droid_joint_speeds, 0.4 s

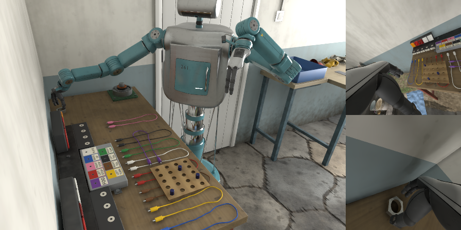R joints 40 46 -3 50 2 -87 80, 426 -698 895, -1 1 -100, -27 -96 -1, 63, tips 15 8 124, 21 86 126, 4 86 125. L joints 83 50 -42 113 65 -107 46, 489 265 1215, 0 0 -100, -100 0 0, 96, tips 15 12 123, 21 -106 124, 4 -106 125. Torso joints 355. Base. Camera 1416 376 1578, -82 -31 -49, -36 93 3

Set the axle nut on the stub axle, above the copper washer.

[0.01, 0.00, 0.00, -0.03, 0.00, 0.03, 0.00, 0.34, 0.000, 0.000, 0.000, 0.000, 0.000, 0.000, 0.000, 0.000, 0.000, 0.00, 0.00, 0.00, 0.00, 0.00, 0.00, 0.00, 0.00, 0.000, 0.000, 0.000, 0.000, 0.000, 0.000, 0.000, 0.000, 0.000, 0.000, 0.000, 0.000, 0.000]
